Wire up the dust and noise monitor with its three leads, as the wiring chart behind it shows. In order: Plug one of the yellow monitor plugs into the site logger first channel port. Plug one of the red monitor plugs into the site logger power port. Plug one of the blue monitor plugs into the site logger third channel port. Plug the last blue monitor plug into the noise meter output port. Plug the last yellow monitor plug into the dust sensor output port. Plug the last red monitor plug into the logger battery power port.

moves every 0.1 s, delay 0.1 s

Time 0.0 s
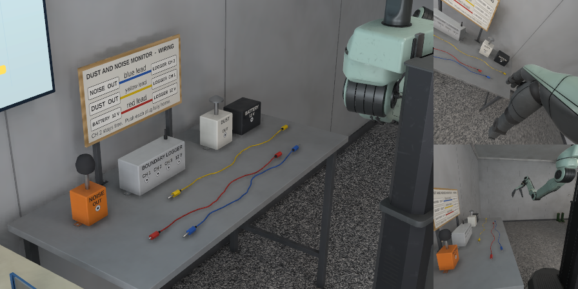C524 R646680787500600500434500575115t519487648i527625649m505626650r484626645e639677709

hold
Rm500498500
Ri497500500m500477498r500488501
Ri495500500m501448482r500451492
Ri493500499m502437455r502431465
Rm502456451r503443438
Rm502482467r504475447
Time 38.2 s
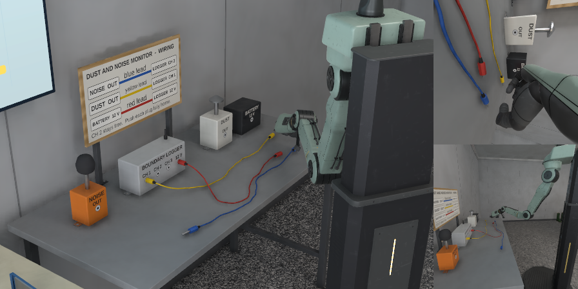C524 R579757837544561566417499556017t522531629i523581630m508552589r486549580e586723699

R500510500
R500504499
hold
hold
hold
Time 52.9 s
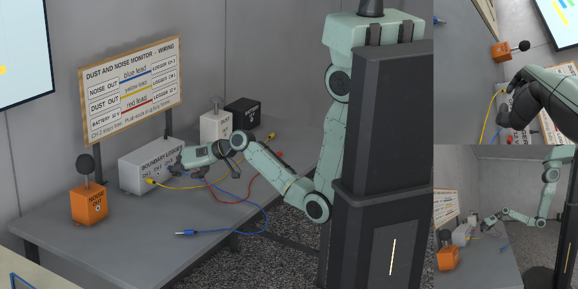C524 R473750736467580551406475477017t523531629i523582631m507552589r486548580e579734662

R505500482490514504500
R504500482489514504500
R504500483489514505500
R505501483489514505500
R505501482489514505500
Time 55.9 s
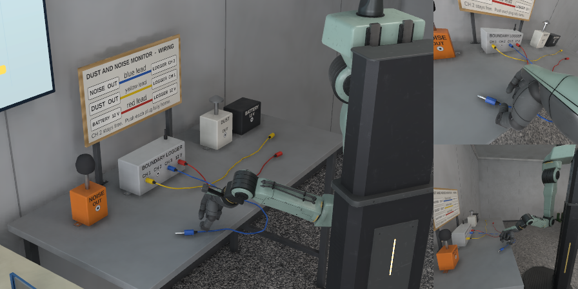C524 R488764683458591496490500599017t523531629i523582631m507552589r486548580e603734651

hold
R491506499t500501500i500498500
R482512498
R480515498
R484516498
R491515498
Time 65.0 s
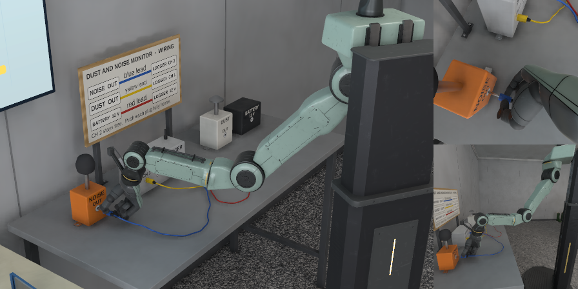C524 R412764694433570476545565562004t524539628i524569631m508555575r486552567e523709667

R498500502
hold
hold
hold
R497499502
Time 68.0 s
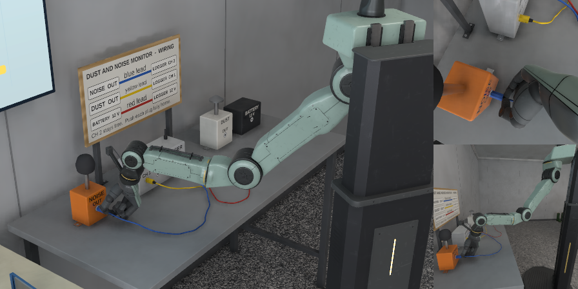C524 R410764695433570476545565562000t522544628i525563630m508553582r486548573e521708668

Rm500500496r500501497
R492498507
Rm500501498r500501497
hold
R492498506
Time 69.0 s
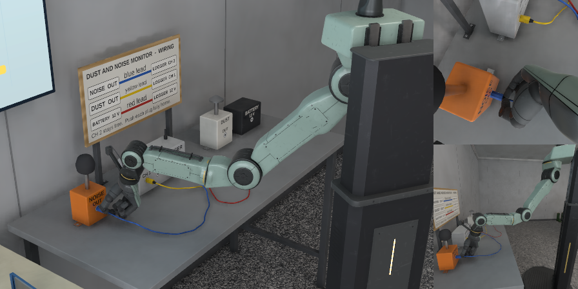C524 R410764695433570476545565562000t522544628i525563630m508554576r486552567e522708668

Rt503521488i505479486m500500499
R502499499
hold
Ri505480486
R501499499t502514492i503489491m500500502r500499503
Rt501500497i500505497m500499507r500498506
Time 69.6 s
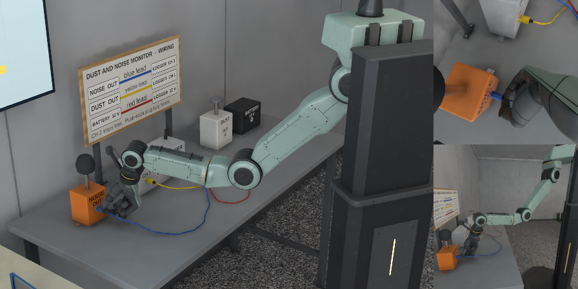C524 R411764695433570476545565562000t523543629i525563631m508554575r486552567e522708668

Rt500489501i498517499m499499511r500497511
R504499499t499488500i498518500m500499506r500497508
R510493500t499489502i498514502m500500503r500499506
R517486502t499496500i499504501m500500505
R522484504501498499500t500499500
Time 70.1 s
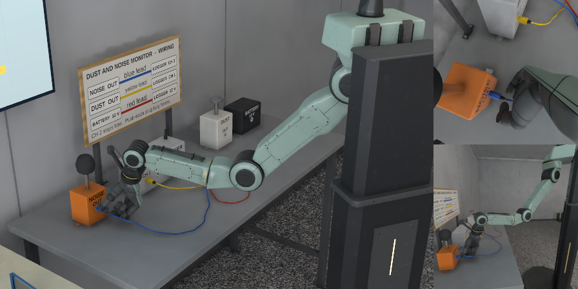C524 R413762695433570476545565562016t522532628i523581630m508552585r487548578e524710667

R523484503503496498500i500499500
R522486500506492496500
R522489498508488494500
R522490497509487494500
R523490497509486494500
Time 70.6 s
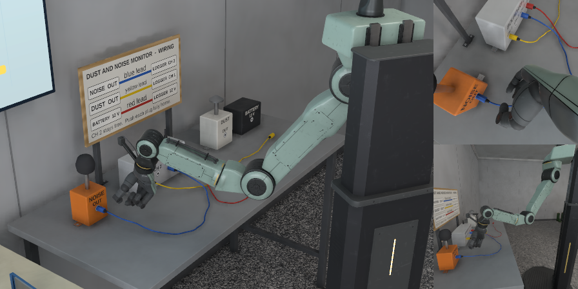C524 R425754695439575475540556572017t522531628i523582631m508552590r486548580e532716666

R523490497510486493500
R522490496510486493500
R522490495509486493500
R522490496509487494500
R522491497510487494500
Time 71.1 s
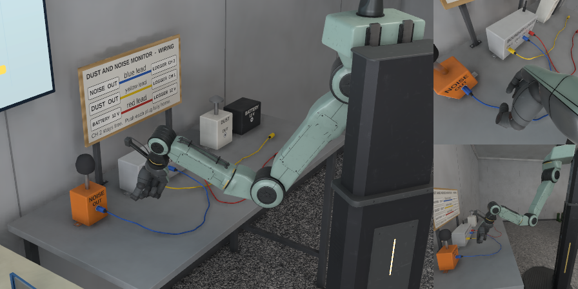C524 R439749693456586476524537590017t522531628i523582631m508552590r486548580e539721662

R522490497510486493500
R522490496509486493500
R522490496509487493500
R521491496509487494500
R520492496508488494500
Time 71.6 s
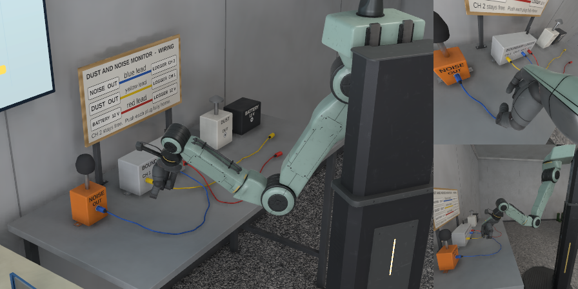C524 R452744692473595483503518598017t522531628i523582631m508552590r486548580e546725659

R516494497506491495500
R510496498505494497500
R505498499
hold
hold
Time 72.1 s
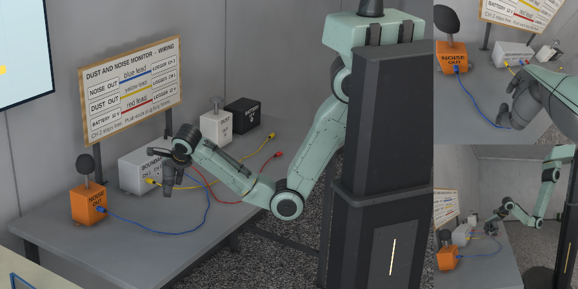C524 R460741691481598491489507599017t522531628i523582631m508552590r486548580e551727657

hold
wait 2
B502500498
B506500492
B512500484
B518500476
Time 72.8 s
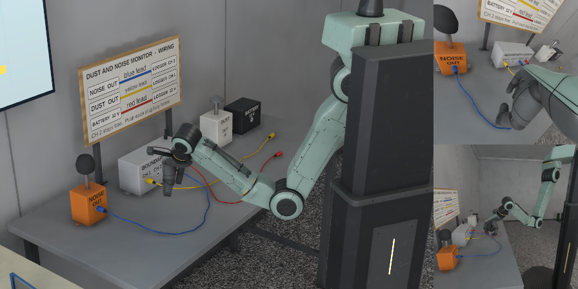C524 R460740693481598491490507599017t522531628i523582631m508552590r486548580e551727658

R500501503 B524499468
B530499460
B535498455
B539498449
B543498445
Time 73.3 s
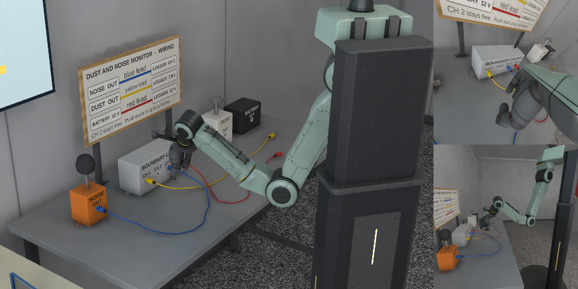C524 R465741724480598493503507600017t522531628i523582631m508552590r486548580e551727678

R501500501 B547497442
B549497438
B551497437
B551497436
B551497435
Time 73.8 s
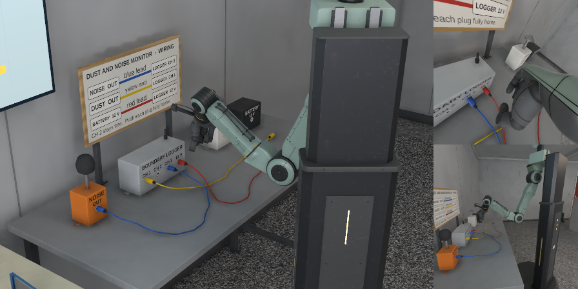C524 R483741778479598498526508596017t522531628i523582631m508552590r486548580e556727713

B551497436
B549497438
B547497441
B544497445
B540498450
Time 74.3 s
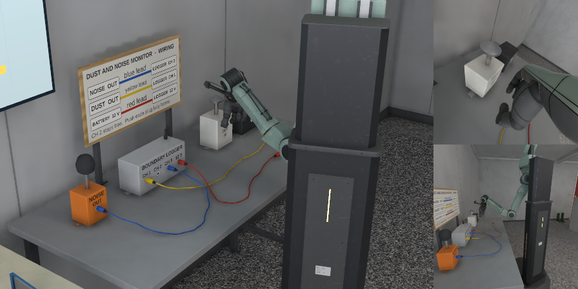C524 R516741828479598503549508587017t522531628i523582631m508552590r486548580e570727747

B536498456
B531498462
B525499469
R499499499 B519499477
B513499484
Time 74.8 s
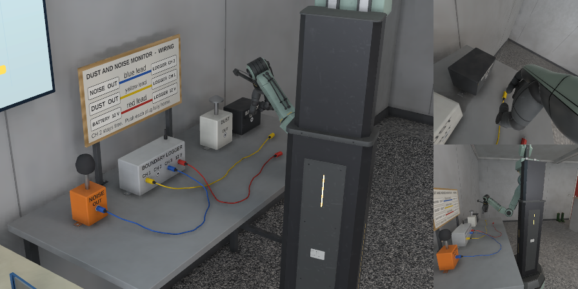C524 R544741857480598506562508578017t522531628i523582631m508552590r486548580e585727768

R498499498 B507499491
hold
R499500499
hold
hold
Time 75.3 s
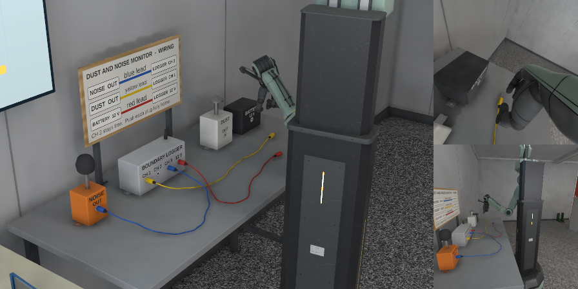C524 R549741861480598507565508576017t522531628i523582631m508552590r486548580e588727772

hold
R501501501500497497500 B500500500
R501502502501493495500
R502503504502490492500
R504504505502488490500
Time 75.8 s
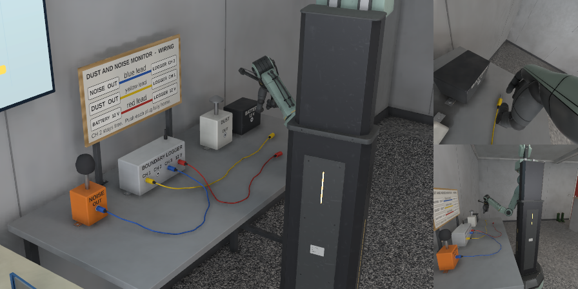C524 R550741862484598507561505579017t522531628i523582631m508552590r486548580e588728771

R503504505502487489500
R503505505502487489500
R503505505502487489500
R504505506502487489500
R504504506503487489500
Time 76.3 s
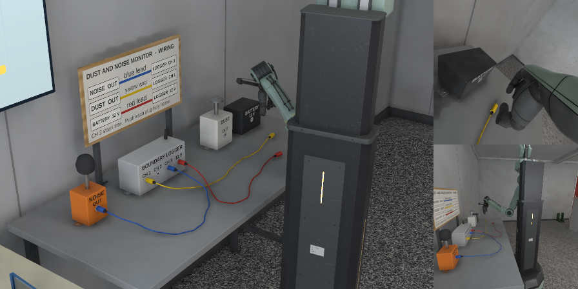C524 R552744865503600508539491592017t522531628i523582631m508552590r486548580e589728769

R504505505503487490500
R503505504502487490500
R503505504502487489500
R503505505502487489500
R504506505502487489500
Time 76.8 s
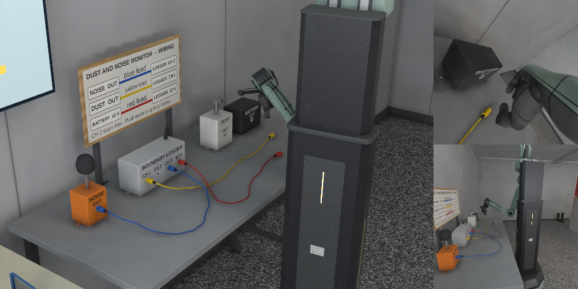C524 R555746868521597515512482598017t522531628i523582631m508552590r486548580e591730766

R504505504502487489500
R504505504503486490500
R504505504503486490500
R504506504502487489500
R504505505502487489500
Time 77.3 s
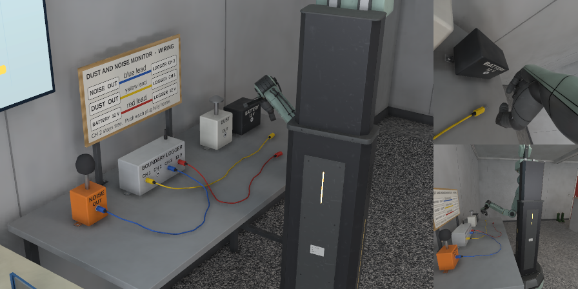C524 R558749871536590526482479596017t522531628i523582631m508552590r486548580e595731762

R504506504502487490500
R504506504502487490500
R505505504502487489500
R505506504502486489500
R505506504502486489500
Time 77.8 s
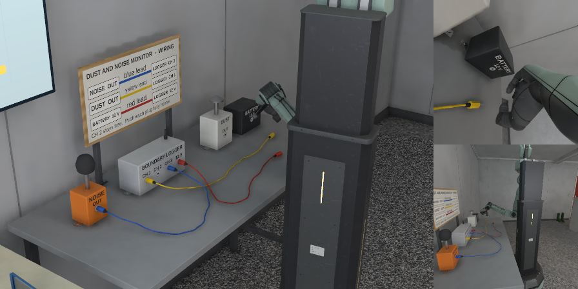C524 R560752874546580540454483587017t522531628i523582631m508552590r486548580e598733758

R505506504502487490500
R505506504502487490500
R505506504503487489500
R505506504502487489500
R505508503502488490500
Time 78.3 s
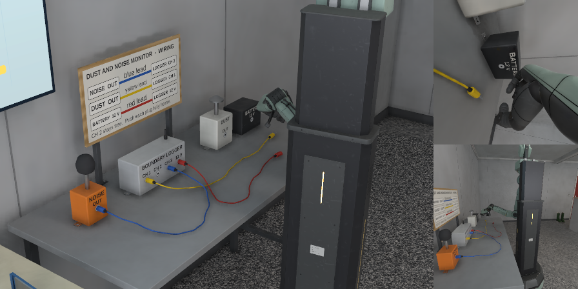C524 R563754877549567555431492572017t522531628i523582631m508552590r486548580e602734754

R504510503502490492500
R503513502501494496500
R501515501500498499500
R500511500
R499504500
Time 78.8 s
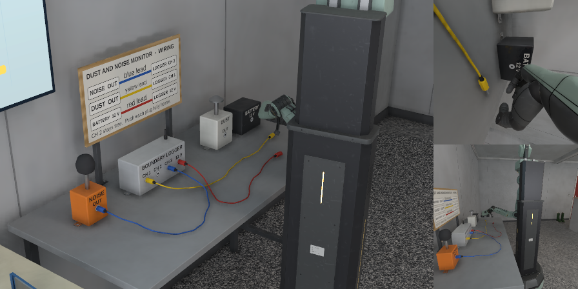C524 R565760879548560564420500561017t522531628i523582631m508552590r486548580e604734752

R500501499
hold
hold
hold
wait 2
R499500500
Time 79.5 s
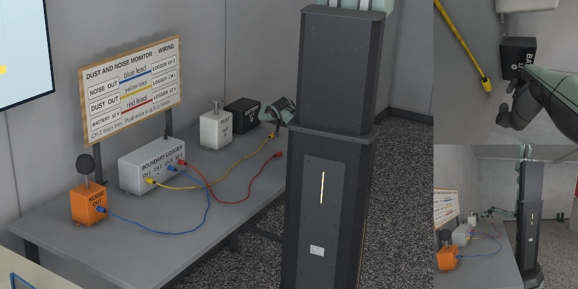C524 R565762879548560564420500561017t522531628i523582631m508552590r486548580e604734752

hold
hold
hold
R494506491500496500500t500501500i500499500
R489513482500493500500t500503499i500496499m500500498r500500498
R489516479500493500500t500501500i500499500m500500499r500499500
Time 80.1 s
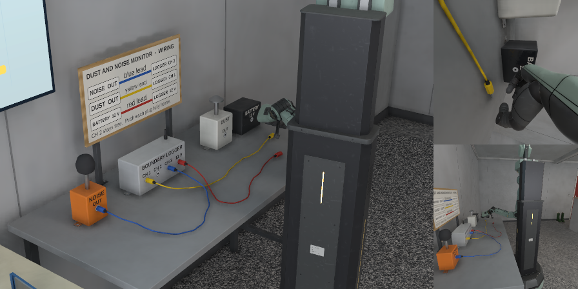C524 R563764876546560565418500557016t522532628i523581631m508552590r486548580e605734751

R490517482500495500500m500500501r500500501
R494517490500497500500m500500501r500500501
R498516497t500501500i500498500
R500510500500499500500t500504500i501495500
R500504500t500505500
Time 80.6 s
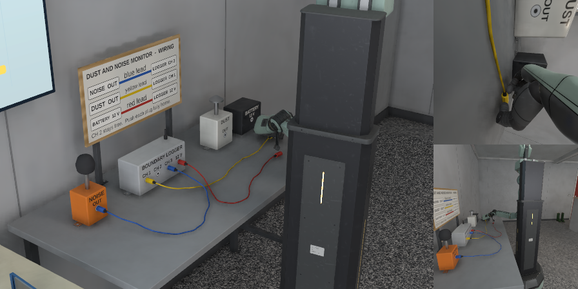C524 R559772870542560568414500552014t522533628i523579631m508552590r486548580e608735745

Ri501495500
Ri501495500
Rt500501500i501495500
Rt500502500i501495500
Rt500502500i500495500
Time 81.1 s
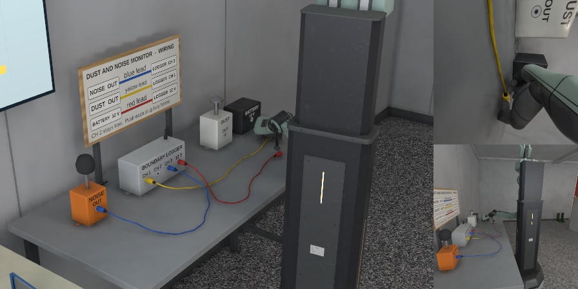C524 R559772870541560569414500551006t522538629i524573631m508552590r486548580e608735745

Rt500499500i500499500
Rt500506497i501493496m500500498r500500498
Rt502514493i503486492m500499496r500500496
Rt502520489i504481488
Rt503519490m500500496r500500496
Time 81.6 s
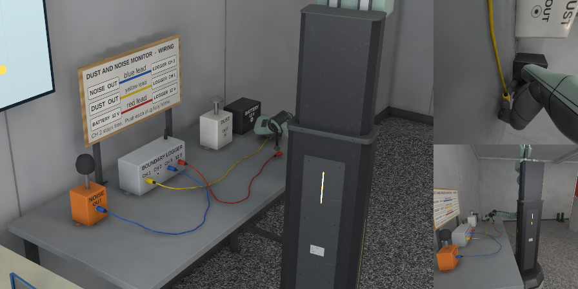C524 R559772870541560569414500551002t522540628i525571630m508552587r486548577e608735745

Rt503520490i504480488m500500496r500500497
Rm500500496r500500497
Rm500500496r500501497
Rm500500496r500501497
hold
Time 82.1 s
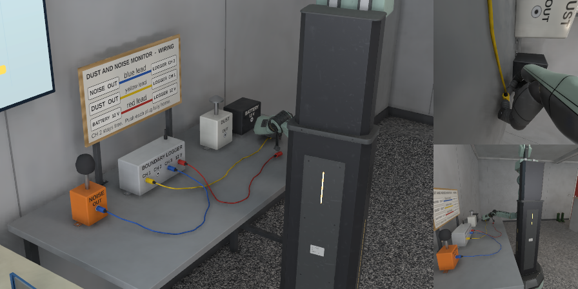C524 R559772870541560569414500551002t522540628i524571630m508552580r486549572e608735745

Rm500501497r500501497
hold
hold
R501492500m500501499r500502499
R500483499500499500500
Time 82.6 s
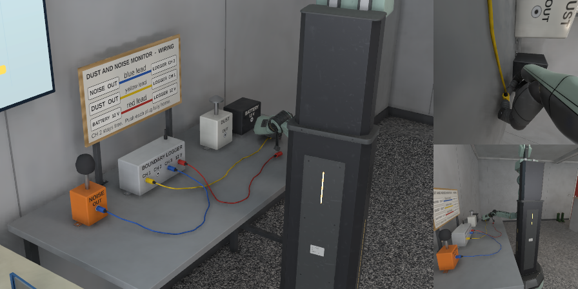C524 R559772870541560569414500551003t522540628i524570630m508553577r486550568e608735745

R496481496500495499500t502518491i504482489m500501499r500501499
R492485492500491498500t502514493i503485492m500501499
R489488488500487498500t501510496i502489495m500501498r500501498
R488489486500484498500t502512494i503487493m500500499r500500499
R487489486500482498500t502514494i503485492
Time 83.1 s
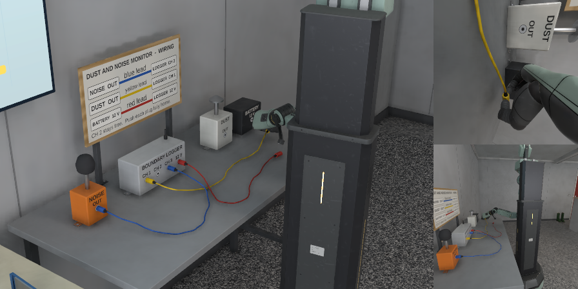C524 R555764866531559575407503537004t522540628i524570631m508555575r486552566e609735742

R486490486500482499500t502516492i503484490m500500501r500500501
R486491485500482499500t502518491i503482489m500500501r500500501
R486491486500482498500t503520489i504480487
R487490487501482498500
R487492487500482498500
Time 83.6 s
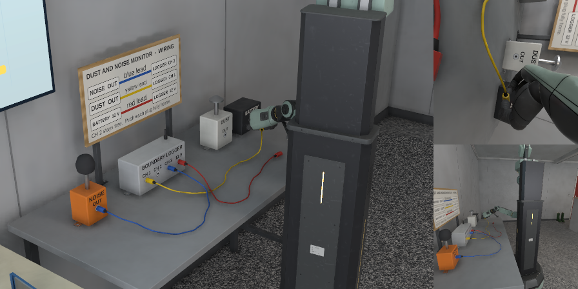C524 R546758858506558582400506503003t522540628i524570631m508554575r486552567e611735739

R486493486500482498500
R486493486500482498500
R486494487500482498500
R486495488500482498500
R486496487500483498500
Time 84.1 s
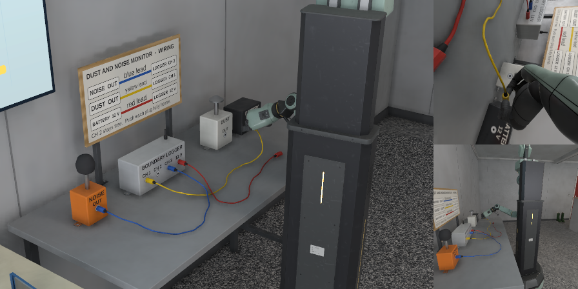C524 R537754851481557580405511470003t522540628i525570631m508554575r486552567e610735740

R486497487500483498500
R486497487500482498500
R487498488499482498500
R486499488499482498500
R486499488500482497500
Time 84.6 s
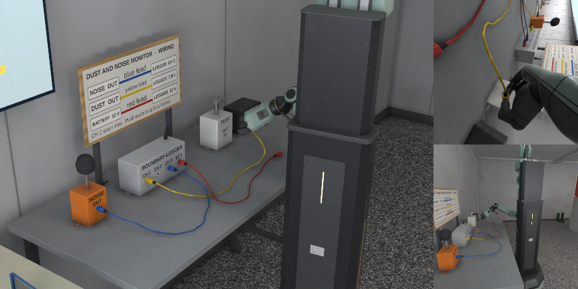C524 R528752843457557570421514440003t522540628i525570631m508554575r486552567e608735746

R486499489500483497500
R487499489499484498500
R490499492499488499500
R494500495500492499500
R497500498500496499500t503519490i503481488
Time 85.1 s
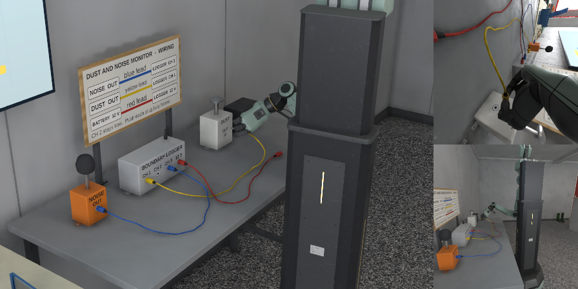C524 R521752837442559556441517421003t522540628i525570631m508554575r486552567e604734755

R499500499t502514493i502485491m500500499r500500499
Rt502510496i501489494m500500498r500501498
Rt502509497i502491495m500500499r500500499
hold
Rt501509496m500500501r500500501
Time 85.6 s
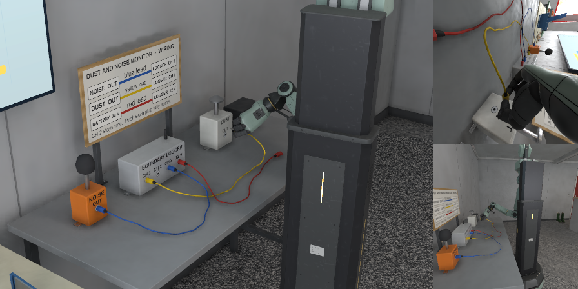C524 R520752836441559555443518420004t523539628i524570631m508554574r486552566e603733756

R500501501500499500500
R499508503
R499516506
R498521507500499500500
R497520507
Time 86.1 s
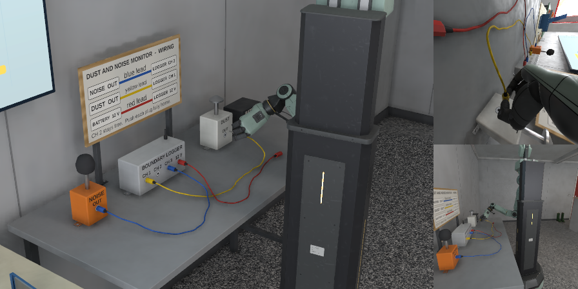C524 R520757838441560554444517419004t523539628i524570631m508554575r486552567e603733757

R496513507t501510496i502490494m500500501r500499501
R494506506t501512495i502488493
R494502504
R495500503t501509496i502491495r500500499
R495499504
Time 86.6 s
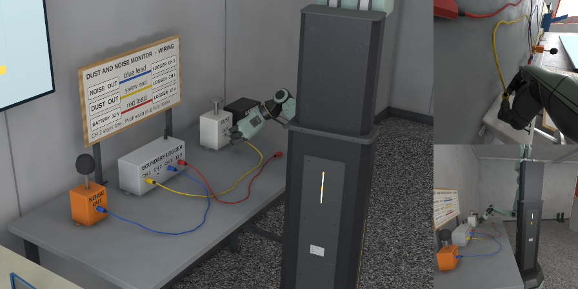C524 R517762841440560554445517419004t523539628i524570631m508554576r486551568e601733760

R495499504
R495500503
R496500502
R498500501
R499500501
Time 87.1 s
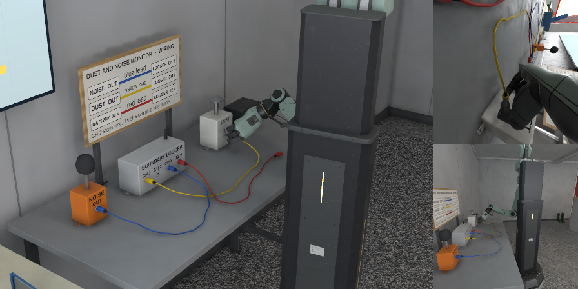C524 R515762843440560554444518419004t523539628i525570631m508555576r486552567e600732762

hold
hold
R497500502
R493500505
R492500506
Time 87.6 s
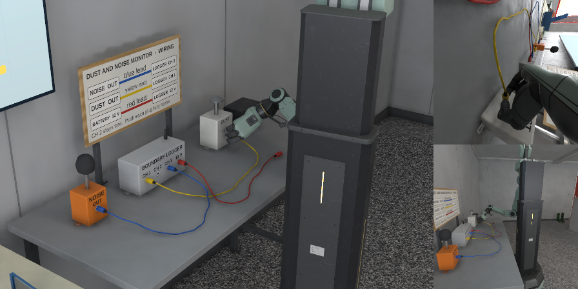C524 R514762844440560554444518419004t523539628i525570631m508555576r486552567e600732763

R491500506t500508497i501492496r500500501
R495500503t500503499i500497499r500500501
R499500501500500500500t499500500i500500501r500500499
R501500500t500499500i500501500r500500499
R502500499i500501500
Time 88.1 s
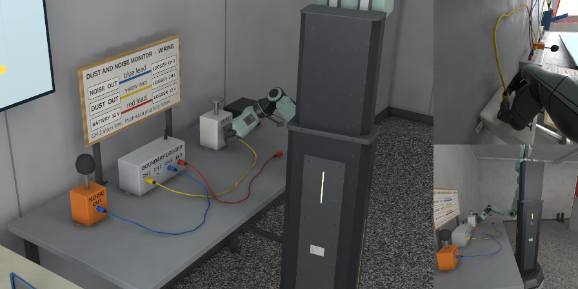C524 R512762845440560554445517419005t523538628i524570631m508555576r486552567e598731765

R506500496t500499500i500501500
R511500493t500497500i500503499
R512499491t500496500i500503499
R511500492t500503500i500498500m500498514r500497514
R506500496i500496500
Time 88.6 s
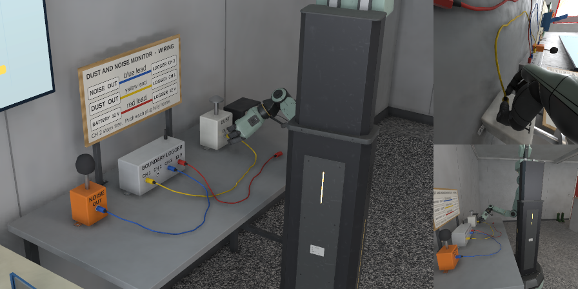C524 R516762842440560554445517419011t523534628i524574630m508554577r486551567e600732761

Ri500495500
R499500501t499503500i500495500r500500502
R498500501i500495500
Rt500503500i501495500
R498499501t500504500i500499500
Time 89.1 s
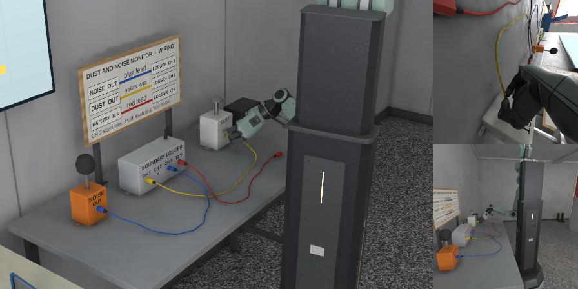C524 R517762841440560553445517419000t523541628i525566631m508552590r487548580e601733760

R498500502t500504500i500501500
R497500503t500503499i501496498
R494500504t500509495i502487493m500500497r500501497
R492500505t501516491i504480487m500499496r500500496
R491500507t501520489i505479486m500500496
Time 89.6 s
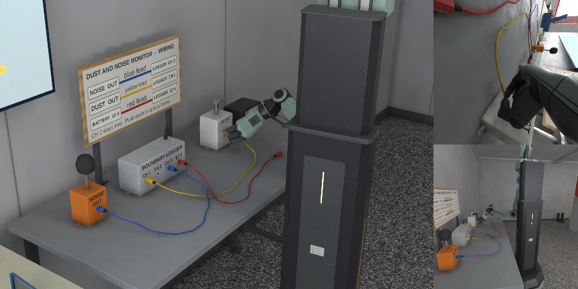C524 R516762842440560553445517419000t524542628i525566631m508553588r487549578e601732761

R490500508m500500496r500500497
R490501507m500500496r500500497
R491500507m500500496r500500497
Rm500500496r500501497
Rm500500496r500501497
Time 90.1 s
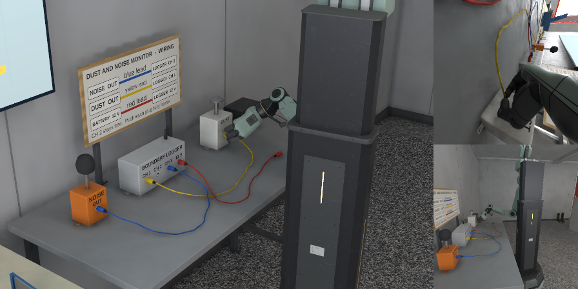C524 R514762843440560553444517419000t524542628i525566631m508552581r487549573e599732763

hold
Rm500501497r500501497
hold
R496501504
R499501502m500501499r500501499
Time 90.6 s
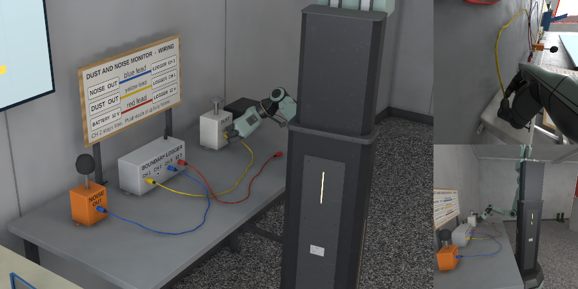C524 R514762843440560553444517419000t524542628i525566631m508553577r487550568e599732763

R501501500
R502501499
R502501499
R502500499
Rt502521487
